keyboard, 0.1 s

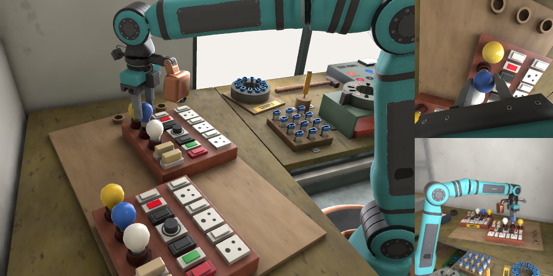R -156 436 770, 0 100 0, 42 0 91, 44. Base. Camera 568, 2 56 83, 100 -3 0

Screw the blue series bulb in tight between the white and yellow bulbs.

> f2 x2
